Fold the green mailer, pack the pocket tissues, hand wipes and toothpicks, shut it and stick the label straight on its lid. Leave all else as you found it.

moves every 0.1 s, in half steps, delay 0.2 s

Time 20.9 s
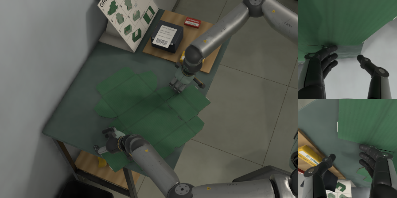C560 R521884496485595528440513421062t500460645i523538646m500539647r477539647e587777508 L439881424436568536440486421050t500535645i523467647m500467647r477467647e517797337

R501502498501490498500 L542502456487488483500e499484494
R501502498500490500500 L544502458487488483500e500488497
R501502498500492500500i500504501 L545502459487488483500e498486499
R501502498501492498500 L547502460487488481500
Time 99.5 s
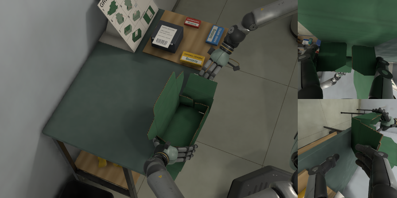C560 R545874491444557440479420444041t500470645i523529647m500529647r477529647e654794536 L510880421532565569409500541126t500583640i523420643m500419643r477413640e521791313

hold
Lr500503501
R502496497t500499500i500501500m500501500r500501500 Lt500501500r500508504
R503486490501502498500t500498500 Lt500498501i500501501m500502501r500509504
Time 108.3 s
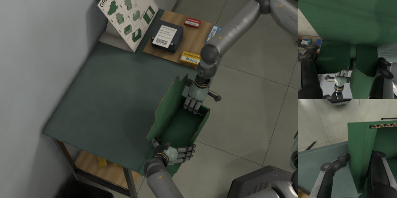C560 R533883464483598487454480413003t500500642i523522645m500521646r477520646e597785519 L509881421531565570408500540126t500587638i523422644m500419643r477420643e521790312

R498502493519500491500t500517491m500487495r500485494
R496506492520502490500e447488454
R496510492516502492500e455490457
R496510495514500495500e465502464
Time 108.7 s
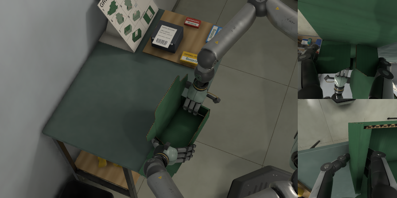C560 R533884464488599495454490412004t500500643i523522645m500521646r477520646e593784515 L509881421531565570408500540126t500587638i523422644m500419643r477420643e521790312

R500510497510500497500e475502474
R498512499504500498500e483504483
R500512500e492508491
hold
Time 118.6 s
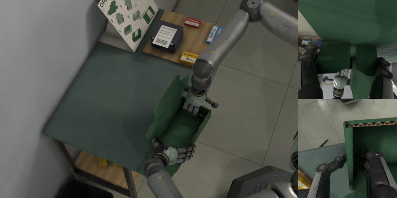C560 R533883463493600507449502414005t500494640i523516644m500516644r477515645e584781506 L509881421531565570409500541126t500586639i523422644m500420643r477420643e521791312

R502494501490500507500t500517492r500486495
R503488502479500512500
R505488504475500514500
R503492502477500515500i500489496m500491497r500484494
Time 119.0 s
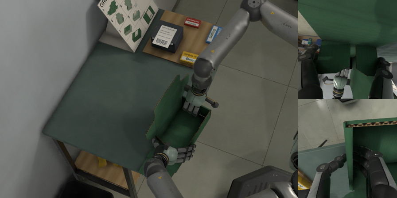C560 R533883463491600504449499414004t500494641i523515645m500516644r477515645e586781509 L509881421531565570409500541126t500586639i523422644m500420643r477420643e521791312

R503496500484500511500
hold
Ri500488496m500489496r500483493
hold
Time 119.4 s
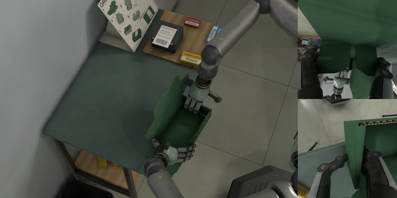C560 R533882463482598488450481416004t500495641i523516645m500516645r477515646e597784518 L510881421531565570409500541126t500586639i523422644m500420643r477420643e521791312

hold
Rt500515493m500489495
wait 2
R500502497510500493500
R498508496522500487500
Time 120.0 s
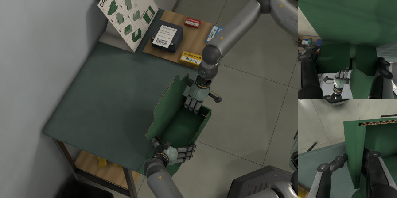C560 R533882463482598488450480416003t500495641i523515646m500516645r477515646e597784519 L510881421531565570409500541126t500586639i523422644m500420643r477420643e521791312

R496512495521502488500
R498514496516502492500
R501516498512500494500
R503520500509500494500
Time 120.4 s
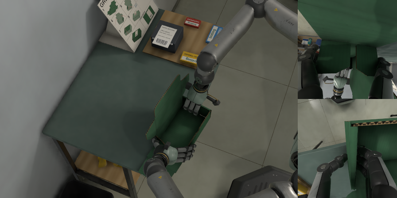C560 R533883463489599499449493414004t500494642i523515646m500515644r477514646e589783512 L509881421531565570409500541126t500586639i523422644m500420643r477420643e521791312

hold
R503520502t500520488i500490496m500493498r500488495
hold
hold
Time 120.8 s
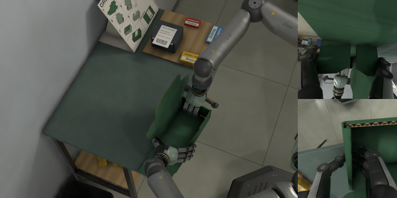C560 R533884462492600504449499414004t500493642i523514645m500514644r477514645e585783508 L510881421531565570409500540126t500587639i523422644m500420643r477420643e521791313

hold
hold
R503522500505500496500
R503524500506500495500
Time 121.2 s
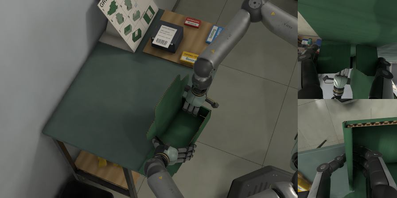C560 R533884462492600504449499414003t500494641i523515645m500515644r477514645e586783508 L510881421531565570409500540126t500587639i523422644m500420643r477420643e521791313

R503528500506500495500
R503530500506500495500
R504530501506500495500
hold
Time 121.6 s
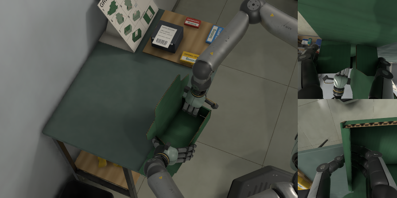C560 R532885462493599507449503414004t500494641i523515645m500515644r477514645e584783506 L510881421531565570409500540126t500587639i523422644m500420643r477420643e521791313

hold
R505518504494502498500
R505508506487502498500e517506520
R507502508483500500500e525500526 Le497496508
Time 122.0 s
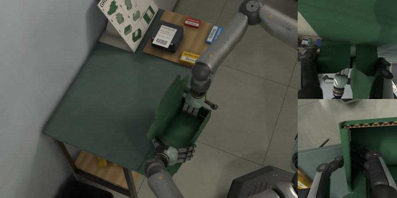C560 R532885462494599509449504414004t500493641i523515645m500515644r477514645e583783505 L510881421531565570409500540126t500587639i523422644m500420643r477420643e521791313

R507496508483500503500
R506494505480500507500
R505494504480500510500
R503494502487500508500
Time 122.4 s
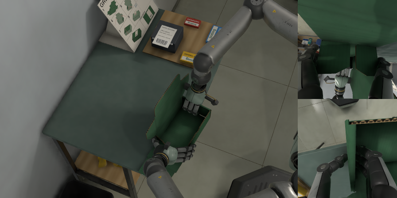C560 R533884463492600495449492414004t500494641i523516646m500516645r477515645e588783511 L510881421531565570409500541126t500586639i523422644m500420643r477420643e521790313

Ri500487495m500490497r500485495
hold
hold
Rt500515491i500489495m500491496r500486495
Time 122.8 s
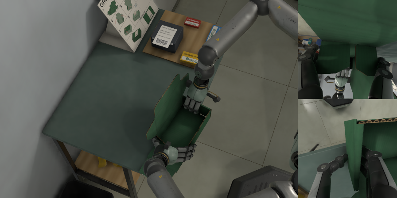C560 R533883463488598488450483415003t500495641i523516646m500516645r477515646e595784517 L510881421531565569409500541126t500586639i523422644m500420643r477420643e521790313

R503500500501502498500t500512494i500491496m500493497r500488496
R503502500510500493500t500510495i500492496m500495497r500490496
R501504498517500487500t500508497i500493497m500496498r500491497
R500506497518500489500t500507497i500494497m500497498
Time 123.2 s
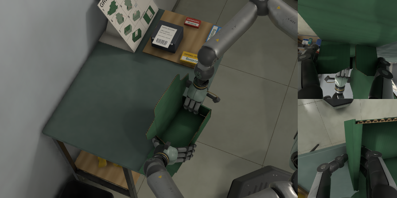C560 R533884463488599489449485415004t500495641i523516646m500516645r477515646e595784516 L510881421531565569409500541126t500586639i523422644m500420643r477420643e521790313

R500508497516500489500t500507497i500495498m500497499r500493498
R501510498513502492500t500506497m500498499
R501514498510502493500r500494498
Ri500496499m500499500
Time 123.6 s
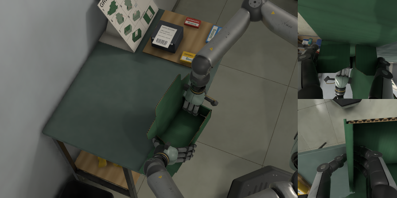C560 R533884463496600502449500414005t500493642i523516645m500516645r477515646e586783509 L510881421531565570409500541126t500586639i523422644m500420643r477420643e521790313

Ri500497499
Rr500495499
hold
Rt500509496i500496499m500498499r500494498
R504502501497500500500t500517491i500491497m500493498r500489496
R506496499495500504500t500515492i500492498r500490497
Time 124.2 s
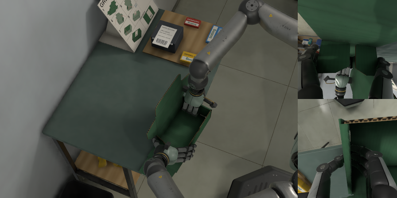C560 R533885463498600505449504414006t500493642i523515645m500516645r477515645e583783505 L510881421531565570409500541126t500586639i523422644m500420643r477420643e521790313

R506496499t500505497i500497499m500498499r500497499
Rt500499500i500501500m500501500r500501500
Rt500498500m500501500
Ri500501500m500502500r500501500
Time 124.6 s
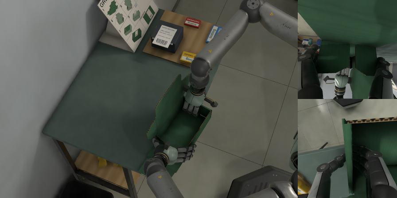C560 R533885463497600503449501414006t500493642i523516645m500516645r477515646e585783507 L510881421531565569409500541126t500586639i523422644m500420643r477420643e521790313

Rt500499500i500501500r500501500
Rt500497500i500503500m500503500r500503500
Rt500495500i500504500m500504500r500504500
Ri500504499r500504499
Rt500498500r500503499
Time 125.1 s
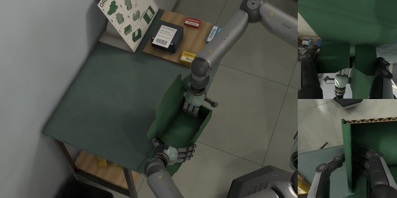C560 R533885463497600503449501414011t500490643i523519646m500518645r477518646e585783507 L510881421531565570409500541126t500585639i523422644m500420643r477420643e521790313

Rr500501500
R499494494497500500500r500499500
R495488486496500502500i500499500
R493480485495500504500i500498500
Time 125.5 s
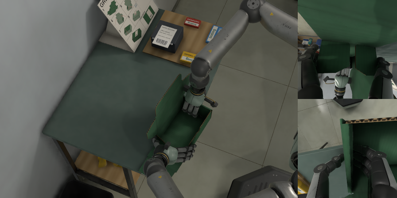C560 R533885463497600503449501414018t500487642i523523645m500522645r477522645e585783507 L510881421531565570409500541126t500585639i523422644m500420643r477420643e521790313

R494474488t500496502i500502502m500501502r500501501
R498482493496500502500i500499501m500498501r500497501
R501494498t500499501i500498501
R505500504i500496500m500496500r500495500
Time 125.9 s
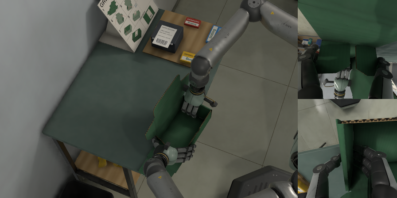C560 R532881460496600500449498414023t500482644i523523645m500522645r477522646e585781507 L509881421531565570409500541126t500586639i523422644m500420643r477420643e521790313

R505500506499500502500i500496500m500496500r500501500
R505502506i500496500m500496500
R507502508499500502500i500495500m500500501
R508500506497500500500t500508497i500498499m500498499r500496499
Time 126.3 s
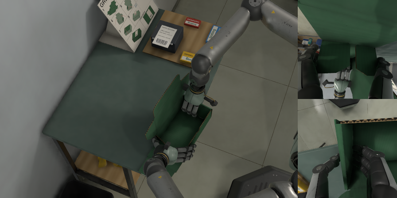C560 R532881461495600499449496414024t500479646i523521646m500520646r477520647e586781508 L510881421531565570409500541126t500586639i523422644m500420643r477420643e521790313

R508500506497500500500t500518492i500493497m500492497r500489497
R505502506499500502500t500527487i500487495m500486495r500484495
R504502505499500502500t500525487i500486495m500486495r500486495
R502498501t500520490i500489497m500488496r500488496
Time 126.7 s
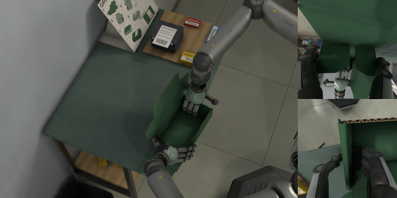C560 R533881462494600497449495414016t500484644i523519646m500518646r477518646e588782510 L510881421531565569409500541126t500585639i523422644m500420643r477420643e521790313

R501496498499500502500t500518491i500490497m500488496r500488496
R503494500491500506500i500489496
R502492501484500511500i500489496r500488496
R503492502481500513500t500519490e543504536
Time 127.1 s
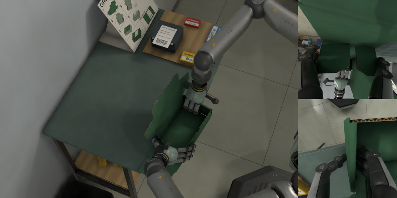C560 R533882463494600496449494414004t500491642i523513645m500513645r477512645e589782511 L510881421531565570409500541126t500586639i523422644m500420643r477420643e521790313

R503492502481500513500e544506535
R502494501487500508500i500488495m500488495r500487494
hold
hold
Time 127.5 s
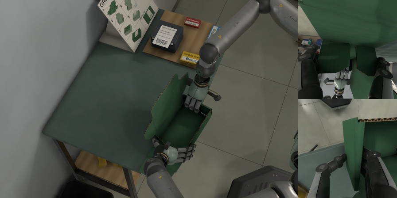C560 R533880463485598484450479416003t500492642i523513645m500513645r477512646e598783519 L510881421531565570409500541126t500586639i523422644m500420643r477420643e521790313

hold
Rt500518491i500487494r500486493
hold
R504500498501500498500
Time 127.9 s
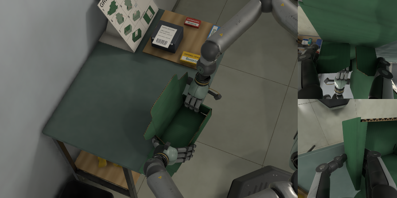C560 R533880463485597482450477417003t500492642i523513645m500513645r477512646e599784520 L510881421531565570409500541126t500586639i523422644m500420643r477420643e521790313

R502504497510500493500
R501510496521500488500t500517492
R498512496525500486500
R498512496523500485500
R500514497519500487500
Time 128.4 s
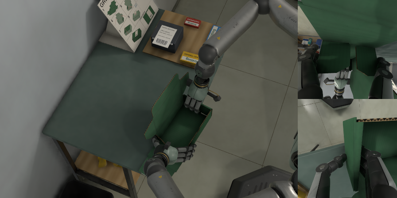C560 R534882463489599489449485415003t500491642i523513645m500512645r477512645e594783516 L510881421531565570409500541126t500586639i523422644m500420643r477420643e521790313

R501518498517500490500
R503518500516500492500t500520490i500487494r500487495e462502454
R503522500516500492500e463498453
R503522502510500493500e473500465
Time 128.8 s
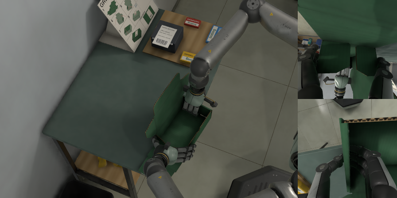C560 R533884462498600504449503414004t500490643i523512644m500511645r477510644e584782506 L510881421531565570409500541126t500586639i523422644m500420643r477420643e521790313

Rt500524486i500490497r500489496
hold
hold
R503524502504500498500
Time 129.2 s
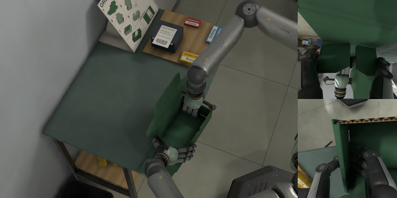C560 R533885462502599511449511415003t500489643i523511643m500510644r477510644e579780500 L510881421531565570409500541126t500586639i523422644m500420643r477420643e521790313

R503528502506500495500e482508474
R503532502508500493500e476504465
R503534502508500493500e478504466
R505534504505500496500
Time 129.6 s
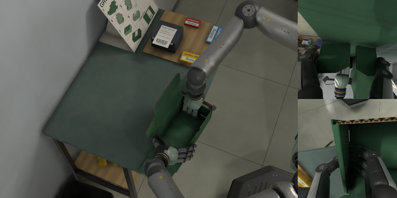C560 R533885462503599513449513415003t500489643i523511644m500510644r477510644e578780498 L510881421531565570409500541126t500586639i523422644m500420643r477420643e521790313

hold
hold
hold
R505520504497502500500t500513494i500495499m500495499r500495499
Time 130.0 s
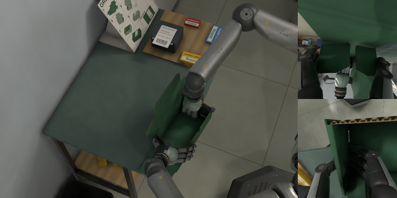C560 R533886462505598517450517415003t500489643i523510643m500510643r477509643e575778494 L510881421531565570409500541126t500586639i523422644m500420643r477420643e521790313

R505514504492506504500t500499500i500499500m500499500r500499500
R505506504488506506500i500501500m500501500r500501500
R506500505488504506500
R506496502494502505500t500501500i500502501m500501500r500501500
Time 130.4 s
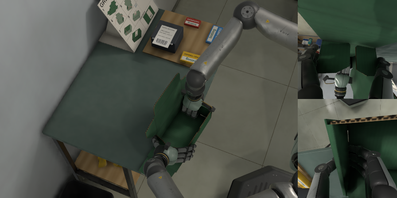C560 R533886462503599513447512416006t500487643i523510643m500510643r477510644e577778496 L510881421531565570409500541126t500586639i523422644m500420643r477420643e521790313

R504496501496502505500t500500499i500502501m500501500r500501500
R501496498496500505500t500495500i500506501m500505500r500505500
R501496498496500505500t500488501i500512502m500513502r500512502
R503496500498500506500t500482501i500517502m500520502r500519502
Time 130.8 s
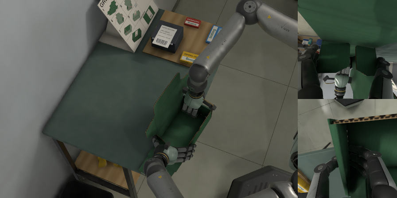C560 R533886462499600507446506416009t500485644i523512644m500512644r477512644e580778501 L510881421531565570409500541126t500586639i523422644m500420643r477420643e521790313

R503496500498500506500t500482500i500517502m500520502r500523501
Rt500486500i500516501r500520500
R503496500498500506500i500513501m500506501r500508501
R504492501504500518500i500510500r500500501
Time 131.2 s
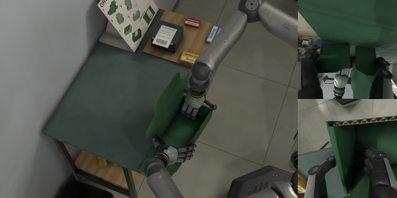C560 R533885462496600506446502416045t500469644i523530646m500531646r477532646e582778504 L510881421531565570409500541126t500585639i523422644m500420643r477420643e521790313

R506486502511502528500i500504500
R507482500513502532500i500498500
R507482500514502535500i500495500 Li500497498m500498499r500498498
R506482502515500533500t500501501i500499500e498490496 Li500496498
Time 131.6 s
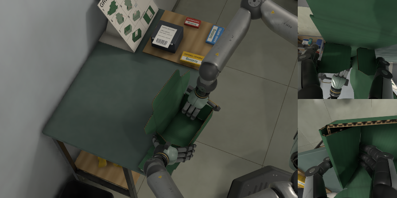C560 R533883462481598510445498417055t500463644i523540646m500536647r477536647e585777506 L510881421531565570409500541126t500585640i523422644m500420643r477421643e521790313

R506482502516500532500t500505500i500499500m500498500r500497500 Lm500498499
R503488500512500521500t500508499i500499500m500496499r500495499
Rt500509499m500495499 Lr500499500
Rt500507499i500498500m500494499
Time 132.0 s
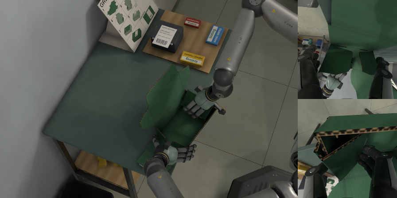C560 R533879462458589520446494416056t500463645i523537647m500536647r477535647e585775506 L510881421531565570409500541126t500584640i523418642m500419642r477419642e521790313

Rt500504500
R503496500500500503500t500502500
R504490501508502513500t500501500i500500499m500495500
R506482502517502525500i500501500m500496500r500500501
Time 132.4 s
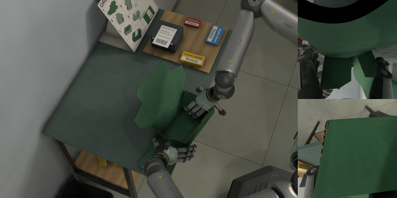C560 R533879462457588521446494416052t500466645i523536647m500536647r477532646e584775506 L510881421531565569409500541126t500584640i523418642m500419642r477418642e521790313

R507480500520502530500t500501500
R507478500519502531500t500501500r500501500e452492430
R507480500519502531500e442476400
R506480499517502527500t500501500r500501500e441470372
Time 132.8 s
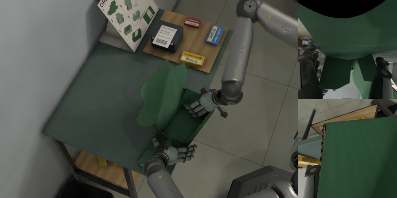C560 R533876463443576531445494417054t500465645i523536646m500536647r477532647e580775500 L510881421531565569409500541126t500584640i523418642m500419642r477418642e521790313

R503484500513502519500m500496499e456476391
Re482488444
R502498504502502504500
Rt500504499m500494499r500499500
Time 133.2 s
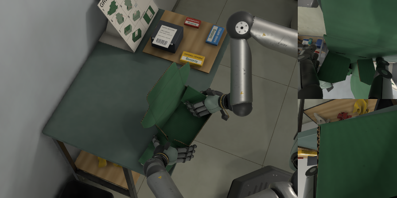C560 R534872463432562539446493416057t500463645i523537647m500538647r477533647e569770477 L510881421531565570409500541126t500584640i523418642m500419642r477418642e521790313

hold
Rt500505499i500499500 Lt500498501i500501501
R504498498 L498486493500506500500t500496502i500504502m500503502r500503502
L493470485500516500500i500502501m500501500r500501500
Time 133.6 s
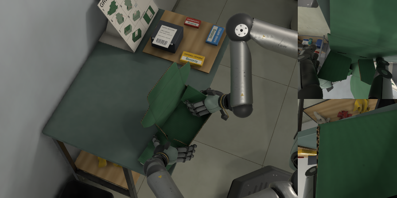C560 R534872464431561540446493416058t500463645i523537647m500538647r477532647e568769474 L510881421531565569409500541126t500584640i523418642m500419642r477418642e521790313

Rt500504500 L489462482501522498500t500490505i500505502m500504502r500504502
L489460482501524498500t500501500i500500501m500499500r500499500
Rt500503500i500501500 L493454490491518506500t500499501i500503502m500502502r500502502
Rm500495500 L497442500479512515500t500498501i500506502m500505503r500505503
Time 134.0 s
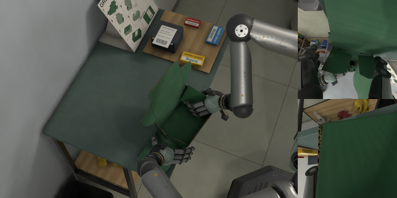C560 R534872463431561540446493416056t500464645i523536647m500538647r477532647e568769474 L508875417540564566414500552126t500578643i523421644m500421643r477420643e520787314

L501436506473506520500t500492502i500510502m500509503r500510503e499436532
Rt500502500r500501500 L501436508469506522500t500489502i500511502m500511503r500511503e500436537
L508450516469504522500i500510501m500510501r500510501e501438553
L516468529470502520500t500496500i500510500m500510500r500510500e500444567
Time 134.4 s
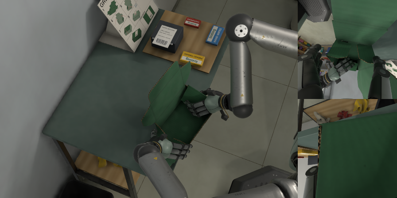C560 R534872464431561540445493416056t500464645i523537647m500538647r477532647e568769474 L507863417537577552419500558126t500575644i523429646m500427646r477427646e520775318

L520480537473500520500t500498500i500511500m500510500r500510500e502450578
L522484541472500521500t500495500i500511500m500510500r500510500e504456585
L525486541472500521500t500492500i500511500m500511500r500511500e508460590
L525484541472500521500t500490500i500511500m500512500r500511500
